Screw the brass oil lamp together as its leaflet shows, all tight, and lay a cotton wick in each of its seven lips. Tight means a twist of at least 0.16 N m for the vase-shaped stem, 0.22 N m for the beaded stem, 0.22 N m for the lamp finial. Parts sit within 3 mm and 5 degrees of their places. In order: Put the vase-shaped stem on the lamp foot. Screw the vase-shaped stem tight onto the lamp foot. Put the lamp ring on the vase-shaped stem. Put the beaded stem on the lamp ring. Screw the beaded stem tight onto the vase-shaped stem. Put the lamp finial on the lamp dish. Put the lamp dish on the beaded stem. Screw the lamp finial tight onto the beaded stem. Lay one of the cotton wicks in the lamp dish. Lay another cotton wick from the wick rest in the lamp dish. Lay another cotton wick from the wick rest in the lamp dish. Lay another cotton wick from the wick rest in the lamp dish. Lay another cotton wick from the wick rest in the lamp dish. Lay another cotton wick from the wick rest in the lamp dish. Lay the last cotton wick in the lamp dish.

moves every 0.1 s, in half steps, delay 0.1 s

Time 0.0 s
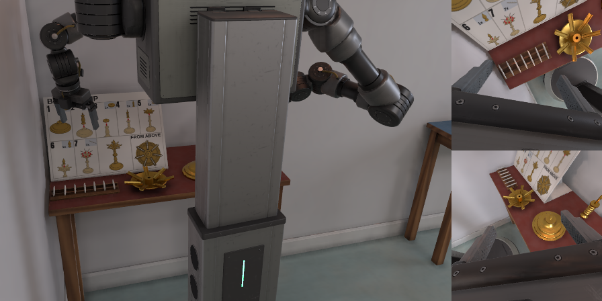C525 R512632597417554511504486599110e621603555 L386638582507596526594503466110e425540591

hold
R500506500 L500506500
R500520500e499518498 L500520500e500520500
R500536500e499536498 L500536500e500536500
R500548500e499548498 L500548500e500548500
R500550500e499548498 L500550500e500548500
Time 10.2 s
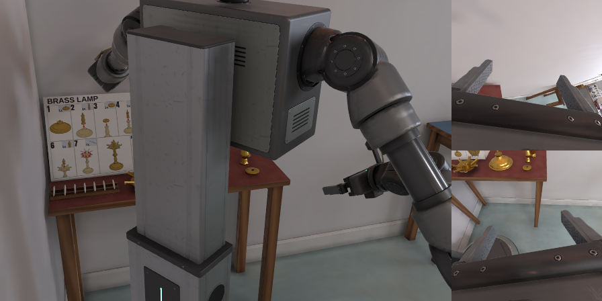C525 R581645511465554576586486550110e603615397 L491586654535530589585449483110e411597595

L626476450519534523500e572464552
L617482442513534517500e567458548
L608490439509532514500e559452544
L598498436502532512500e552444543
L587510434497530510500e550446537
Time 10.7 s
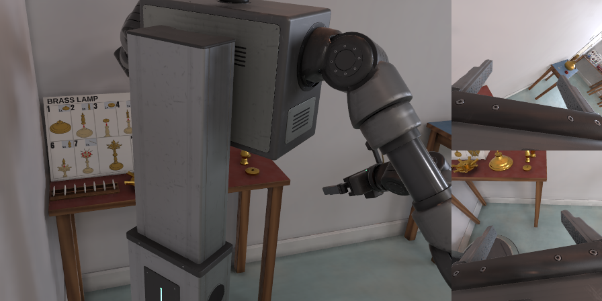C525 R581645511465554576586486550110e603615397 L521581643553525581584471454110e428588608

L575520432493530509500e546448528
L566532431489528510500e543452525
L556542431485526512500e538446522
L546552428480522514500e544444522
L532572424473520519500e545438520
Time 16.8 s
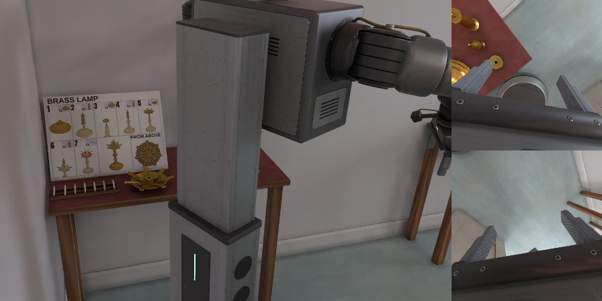C525 R663640541508596526511474596110e675564466 L566642624515597519582498443110e527547655

B559498461
B551498467
B542499472
B530499480
B517500488
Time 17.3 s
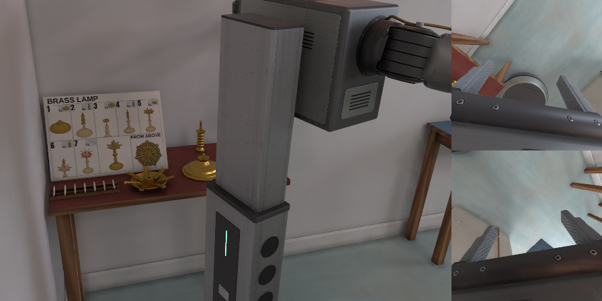C525 R688640540511596524523474594110e689564464 L603642635517597517574499433110e564547669

R494496500 L493496498 B507500496
B501500504
B500500511
L498500501 B500500518
B500500524
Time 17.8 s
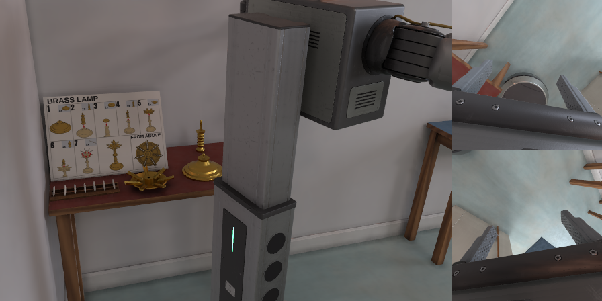C525 R690640542511596524523474594110e691564467 L605641636518597517574499433110e564547670

L501502502500498500500 B501500531
B502500537
L496500501 B502500543
R499498503 B502500548
R499500503 B502500554
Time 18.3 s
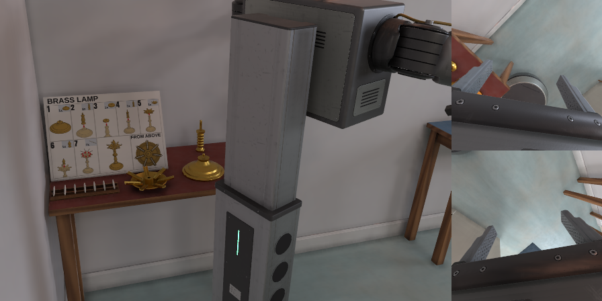C525 R687640559508596526512474596110e697564484 L592642643515597519582499442110e547547672

L498500501 B502500560
R498500501 B502500565
B503500568
B503500572
B503500577
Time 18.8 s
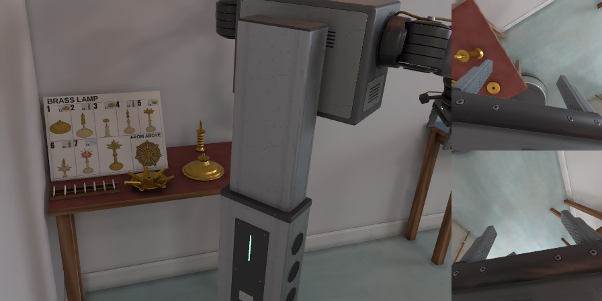C525 R676640591502596527490474596110e702564520 L564642651511597522592499462110e515547669

B503500580
R498500501 B504500582
B504500584
B504500586
B503500588
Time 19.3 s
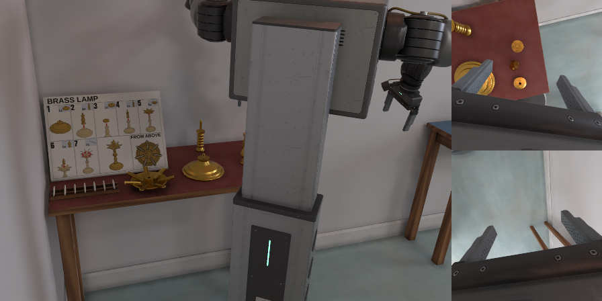C525 R649640630494596526460474588110e694565576 L524642652503597524600499493110e467547651

B503500589
B504500588
B504500588
B504500589
B503500586
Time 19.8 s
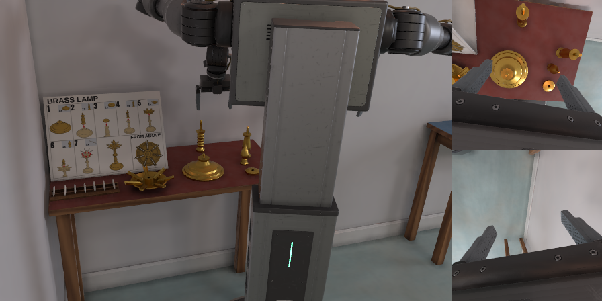C525 R610640659486596523434474571110e671565622 L485642639495597524597499525110e431547620

L499498498 B504500585
B504500582
B503500579
B503500576
B503500573
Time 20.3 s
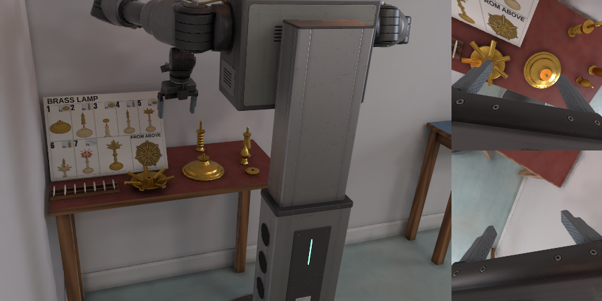C525 R568640673480596517416474548110e637565655 L454642617488597522585499553110e409547583

B503500568
B503500564
R502498499 L502500499 B503500558
B502500553
L503500501 B502500548
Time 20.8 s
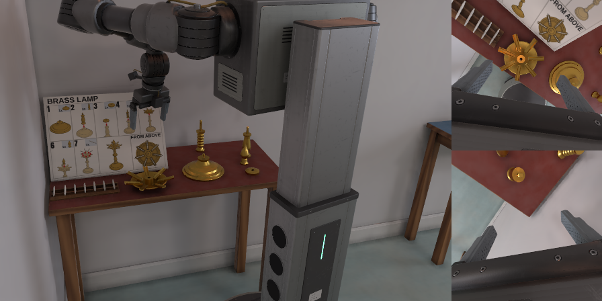C525 R533640675476596512407474527110e606564674 L435642594483597518570498571110e399547552

R502500499 B502500542
B502500536
B501500530
R503500501 B501500523
B501500517
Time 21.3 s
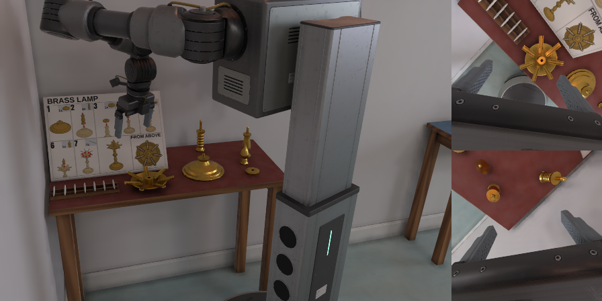C525 R513640672475596509405474514110e587564680 L427642579481597516559498580110e397547534

L503498501 B501500511
hold
hold
L501500502
hold
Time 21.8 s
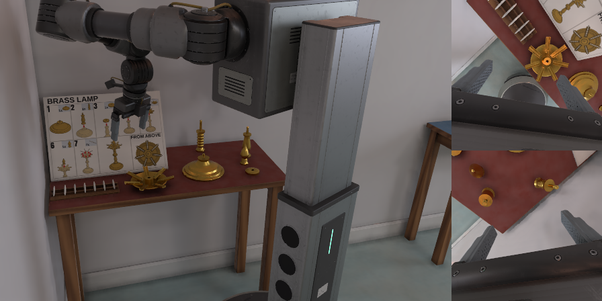C525 R509640672475596508404474511110e584564681 L426642576481597515557499582110e397547531

hold
hold
R514512493499502496460e503494501
R532526482495506493460e504492501
R552548473492512484460e496490501
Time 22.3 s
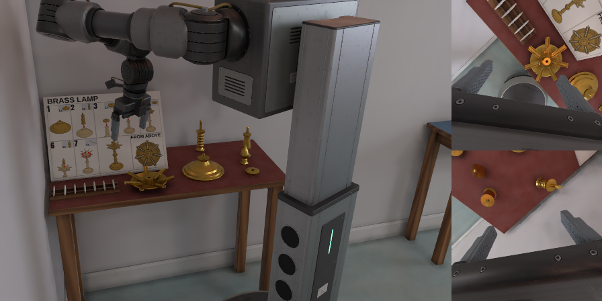C525 R511641671476597508404475512102e584564681 L426642576481597515557499582110e397547531

R562564467490516478465e487498500
R562578467488520474500e474504499
R554584472488520474500e469518496
R534576481492516479500e468528495
R518558491495510485500
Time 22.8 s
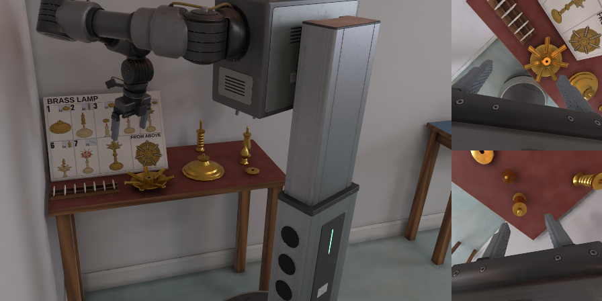C525 R525660663497600501404496529059e579566681 L426642576481597515557499582110e397547532

R508530497
R504512499
hold
hold
hold
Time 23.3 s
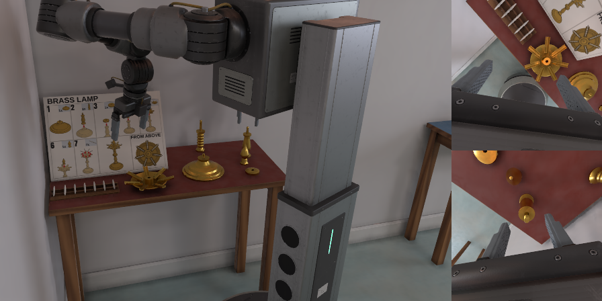C525 R526665663500600500405500531059e578569680 L426642576481597515557499582110e397547532

hold
hold
R497498499
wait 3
R503522501
R504546501
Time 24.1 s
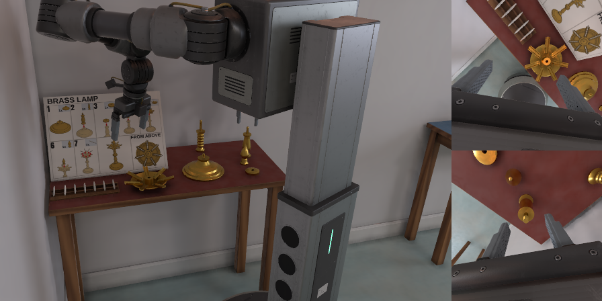C525 R526664663500600500405500531059e577569680 L426642576481597515557499582110e397547531

R504564501
R503564501
R501554502
R500538500
R500518500
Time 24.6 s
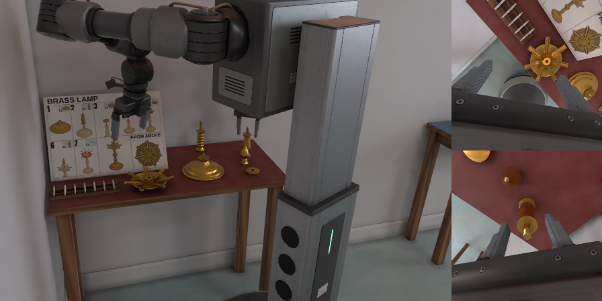C525 R526678663500600500405500531059e576577678 L426642576481597515557499582110e397547531

hold
hold
R500500500500500500460
R500500500500500500460
R500500500500500500460
